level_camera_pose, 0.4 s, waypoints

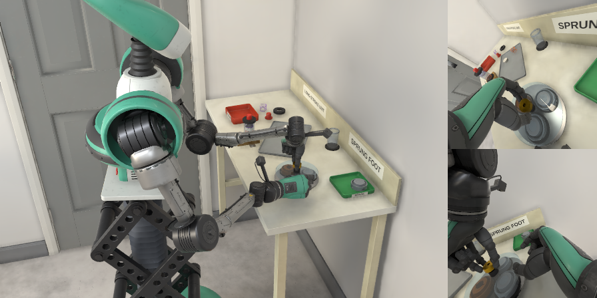R 239 951 1392, 37 41 84, 92 -26 -28, 21, tips 15 22 124, 15 72 125, 6 43 74, -10 40 66, -21 39 60. L 229 950 1485, 0 100 -1, -7 -1 -100, 34, tips 15 -23 124, 24 -71 125, 7 -72 125, -10 -43 57, -22 -41 51. Base. Camera 1020, -2 51 86, 100 3 0
R560738598537541584592474472021t500500500i500500500m500500500r500500500l500500500 L557738621500600499493499400034t500500500i500500500m500500500r500500500l500500500 B500500500

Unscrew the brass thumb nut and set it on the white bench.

R560738598537541584592474472022 L558738622500600499418499443042t500504500i500495500m500496500r500503507l501503507
